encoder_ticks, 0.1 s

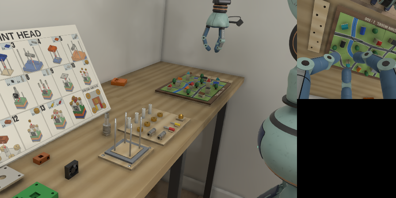R joints 44 22 99 7 53 -128, 350 -339 171, 0 0 -100, 17 99 0, 26, tips 0 -21 147, 18 11 147, -18 10 146. Torso joints 269. Base. Camera 10 850 380, 45 -82 -36, -86 -50 7
2545,2304,3177,2129,2647,594,26,0,-21,147,18,11,147,-18,10,146,269,0,0,2048

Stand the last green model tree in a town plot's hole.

done
